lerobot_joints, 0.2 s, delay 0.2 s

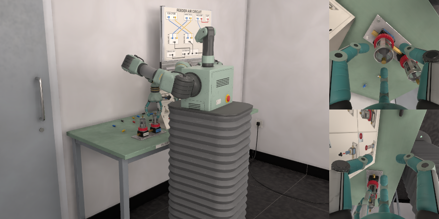R joints 95 61 -90 130 -122 112 62, 375 -278 174, 0 0 -100, -86 50 0, 53, tips 0 -34 147, 30 17 147, -30 17 146. L joints 106 -1 -114 94 -97 77 -142, 435 -75 127, 0 0 -100, -87 49 0, 67, tips 0 42 146, 36 -21 146, -36 -21 146. Torso joints 381. Base. Camera -776 1480 632, 57 -79 -23, -81 -59 0
{"right_j1.pos": 95.2, "right_j2.pos": 61.5, "right_j3.pos": -90.5, "right_j4.pos": 129.9, "right_j5.pos": -122.2, "right_j6.pos": 111.8, "right_j7.pos": 62.1, "right_grip.pos": 37, "right_thumb_x.pos": 0.0, "right_thumb_y.pos": -34.3, "right_thumb_z.pos": 146.8, "right_index_x.pos": 30.1, "right_index_y.pos": 17.4, "right_index_z.pos": 146.9, "right_middle_x.pos": -29.8, "right_middle_y.pos": 16.8, "right_middle_z.pos": 146.4, "left_j1.pos": 105.9, "left_j2.pos": -1.0, "left_j3.pos": -113.8, "left_j4.pos": 94.3, "left_j5.pos": -96.6, "left_j6.pos": 77.4, "left_j7.pos": -142.5, "left_grip.pos": 47, "left_thumb_x.pos": 0.0, "left_thumb_y.pos": 42.0, "left_thumb_z.pos": 146.2, "left_index_x.pos": 35.5, "left_index_y.pos": -20.6, "left_index_z.pos": 145.9, "left_middle_x.pos": -35.6, "left_middle_y.pos": -20.6, "left_middle_z.pos": 146.2, "t1.pos": 380.6, "forward.pos": 0.0, "left.pos": 0.0, "turn_left.pos": 0.0}

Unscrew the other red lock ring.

{"right_j1.pos": 95.2, "right_j2.pos": 61.5, "right_j3.pos": -90.4, "right_j4.pos": 129.9, "right_j5.pos": -122.2, "right_j6.pos": 111.8, "right_j7.pos": 62.2, "right_grip.pos": 37, "right_thumb_x.pos": 0.0, "right_thumb_y.pos": -34.4, "right_thumb_z.pos": 146.8, "right_index_x.pos": 30.2, "right_index_y.pos": 17.5, "right_index_z.pos": 146.8, "right_middle_x.pos": -30.3, "right_middle_y.pos": 16.8, "right_middle_z.pos": 147.2, "left_j1.pos": 99.3, "left_j2.pos": -2.4, "left_j3.pos": -117.7, "left_j4.pos": 92.5, "left_j5.pos": -101.3, "left_j6.pos": 72.6, "left_j7.pos": -139.0, "left_grip.pos": 43, "left_thumb_x.pos": 0.0, "left_thumb_y.pos": 36.7, "left_thumb_z.pos": 147.0, "left_index_x.pos": 31.1, "left_index_y.pos": -18.2, "left_index_z.pos": 146.8, "left_middle_x.pos": -30.0, "left_middle_y.pos": -17.1, "left_middle_z.pos": 147.1, "t1.pos": 380.6, "forward.pos": 0.1, "left.pos": 0.0, "turn_left.pos": 0.0}
